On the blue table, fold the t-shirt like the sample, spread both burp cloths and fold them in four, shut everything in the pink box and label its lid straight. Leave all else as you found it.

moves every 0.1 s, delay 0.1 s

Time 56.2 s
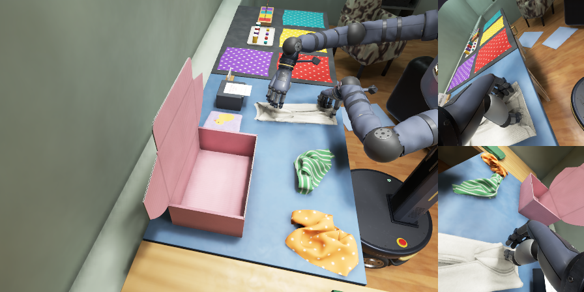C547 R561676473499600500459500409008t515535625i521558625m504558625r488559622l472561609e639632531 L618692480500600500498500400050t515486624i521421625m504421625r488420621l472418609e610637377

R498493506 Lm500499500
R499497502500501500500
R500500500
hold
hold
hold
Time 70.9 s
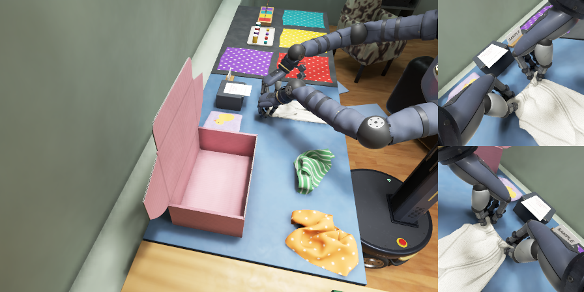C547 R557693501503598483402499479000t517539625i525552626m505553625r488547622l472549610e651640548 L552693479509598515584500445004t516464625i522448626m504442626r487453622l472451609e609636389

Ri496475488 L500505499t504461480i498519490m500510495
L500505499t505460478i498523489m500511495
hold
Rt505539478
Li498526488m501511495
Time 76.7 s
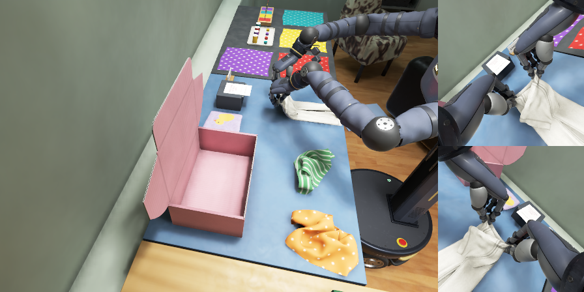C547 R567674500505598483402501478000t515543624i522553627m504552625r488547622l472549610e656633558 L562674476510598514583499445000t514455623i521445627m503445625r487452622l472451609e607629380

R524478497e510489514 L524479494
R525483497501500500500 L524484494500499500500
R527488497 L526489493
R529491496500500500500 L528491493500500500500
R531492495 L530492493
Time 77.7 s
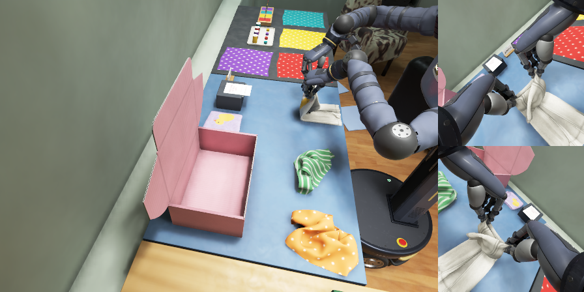C547 R596662495503599483402500478000t515543624i522554627m504552625r488547622l472549610e669629570 L592662470509598515584501445000t514455623i521445627m503445625r487452622l472451609e609625369

R529515496 L528515494
R527517496 L526517494
R525518496 L524519495
R523521497e513506505 L522522495e504511498
R521524497 L521524495e505512498
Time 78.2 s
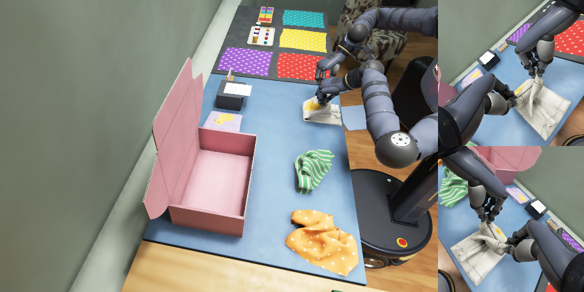C547 R611670492503599483402500478000t515543624i522554627m504552626r488547622l472549610e677633574 L606669468509598515584501445000t514455623i521445627m503445625r487452622l472451609e612631367

R519526497 L519526495e506515498
R518527497 L517527496e506515498
R517528498 L515528496e507517498
R514526499 L513527497
R509517499 L509518497
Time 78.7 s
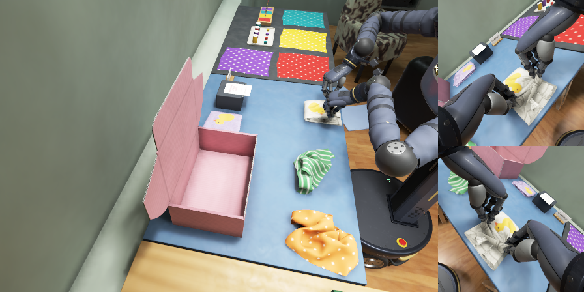C547 R621683491504599483402500478000t515543624i522554627m504552626r488547622l472549610e683639575 L616683466509598515584500445000t514455623i521445627m503445625r487452622l472451609e615638366

hold
L500502499
hold
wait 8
R501499501t505533482i496476489m501490495r500501500l500502500 L501501498t505469482i498524489m501508496r500499500l500498500
R502499501t503515492i498492496m500500497r499508500l498508501 L502501497499500499500t503486492i499510495m501500498r499492501l499493501
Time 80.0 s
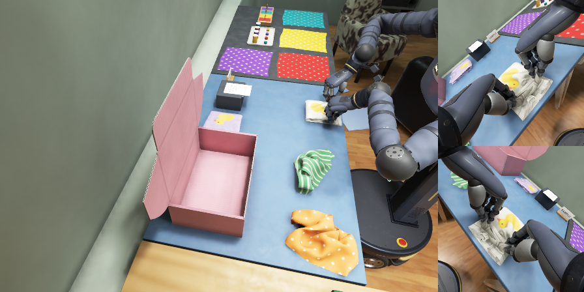C547 R623688490504599483402500478000t515543624i522554627m504553626r488547622l472549610e685641575 L618687466509598515584500445000t514455623i521445627m503445625r487452622l472451609e616642365

R504499501t501491500i498508499m500512500r499518500l499516501 L503500497t501510500i500492499m500490500r500484501l499483501
R505499500t500481501i499514499m500515500r500520500l500520500 L504499498t501521502i500489499m500487501r500482500l500481500
R504498500t500478502i499515499m501514500r501513500 L505499499t501524502i500486499m500488501r501489499l501487499
R504498499t500486501i500510499m500507500r501507500l501508499 L505499499t500515501m500494500r500492499l501493499
R504498499t500496500i500503500m500502500 L504499499t500504500i500496500m500499500
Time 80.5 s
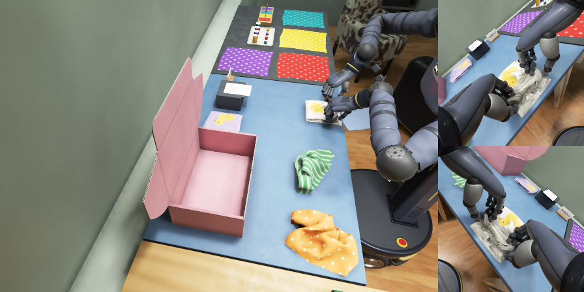C547 R625687491504599484402500478024t515528624i521567626m504568625r487567622l472569610e686641575 L620687465510598514584499445024t515472625i521434625m504432625r487434622l472431610e616642365

R504499499 L504499499
R504499499i500499500 L504499500i500501500
R504499499 L504499500
R504499499 L504499499
R504498499 L504499499
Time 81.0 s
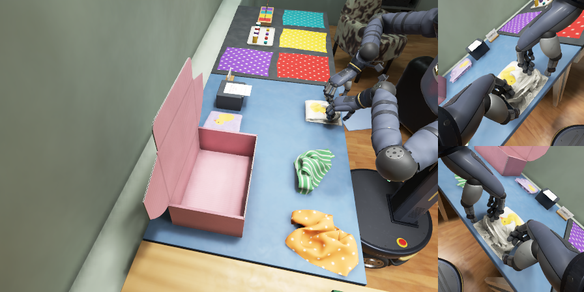C547 R627686490504599483402500478030t515524624i521569625m504570625r488570622l472572609e687641576 L622687464510598514584499445030t515476624i521430625m504431625r487430621l472428609e616642365

hold
R501500500 L501499500
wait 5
L501500500
hold
hold
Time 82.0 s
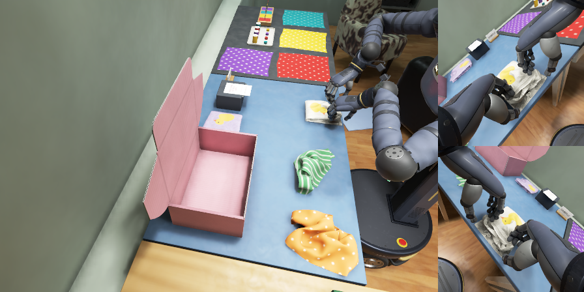C547 R628686490504599483402500478030t515524624i521569625m504570625r488570622l472572609e687640576 L623686464510598514584499445030t515476625i521431625m504431625r487430621l472428609e616642365

hold
R500496499 L500495500
R500492499499500499500 L500492501
R502493499500500497500 L502493501499500499500
R505497499501500495500 L505497500497500497500
R508499498501500494500 L508499499497500495500
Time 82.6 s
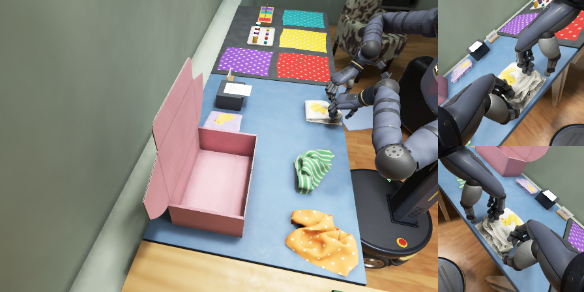C547 R628684490506598483402502478030t515524624i521569625m504570625r488570622l472572609e686640576 L624684464511599513584498445030t515476625i521431625m504431625r487430621l472428609e616641366

R510500498501500494500 L509499498497500495500
R511500497502500494500 L510500498496500495500
R510500497502500494500 L510501499496500495500e496496506
R509501498501500494500 L510501499497500495500
R509501498501500494500 L509501498497500495500
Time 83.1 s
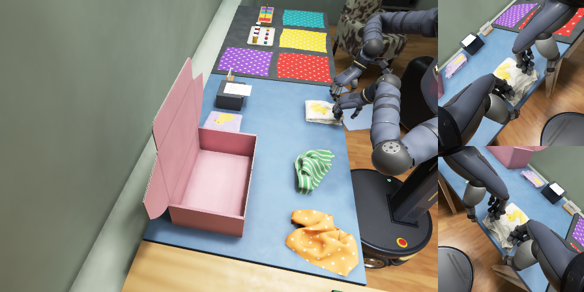C547 R634683488517598486403513478030t515524624i521569625m504570625r488570622l472572609e683639575 L629684463520598507583487446030t515476625i521431625m504431625r487430621l472428609e614640369

R508500498501500495500 L508500499497500495500
R506498498501500496500 L506498499497500496500
R505495499 L505495499
R504491499500500499500 L505491499
R503490500 L503490500
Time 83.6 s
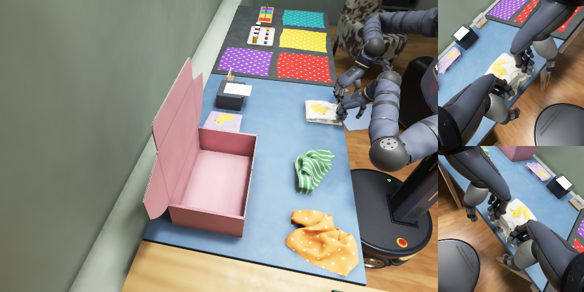C547 R638683488525596487405521479030t515524624i521569625m504570625r488570622l472572609e681639574 L633683462527596503582478447030t515476625i521431625m504431625r487430621l472428609e613640372

R501491500500500501500 L501491500
R499491500500500502500 L500491500501500501500
R498491500500500502500 L499491500502500502500
R498491500499500502500 L498491500501500502500
R498491501499500502500 L497491500501500502500
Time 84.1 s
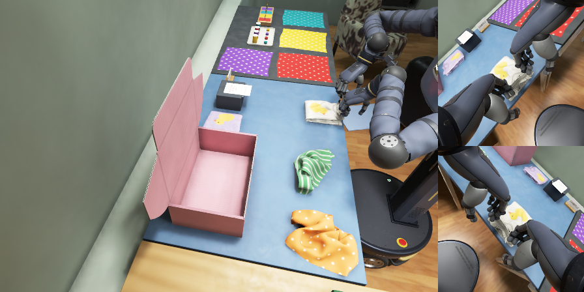C547 R638678488523597487404520479030t515524624i521569625m504570625r488570622l472572609e680637574 L634678463525597504582481446030t515476625i521431625m504431625r487430621l472428609e612638372

R496491501500500502500 L496491501501500502500
R495491501500500503500 L495491501501500502500
R494491501 L494491501502500502500
R493491501499500502500 L493491501502500502500
L495494501
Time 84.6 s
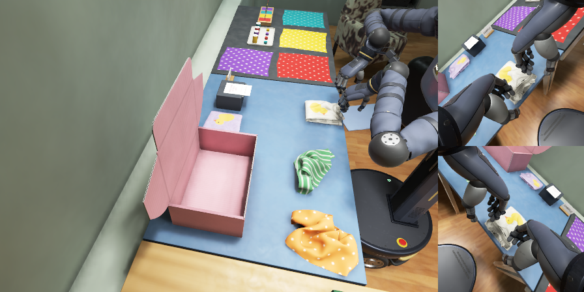C547 R636673488519597486404515479030t515524624i521569625m504570625r488570622l472572609e680635575 L631673463522597506583485446030t515476625i521431625m504431625r487430621l472428609e611635372

R498498501
R500500501
hold
R500500502500499501500t500496500i500505500m500504500r500505500l500505500 L499500500t500495500i500503500m500504500r500504500l500505500
R497498514501494503500t500495500m500505500 L494499503499498502500t500488500i500511500m500512500r500512500l500512500
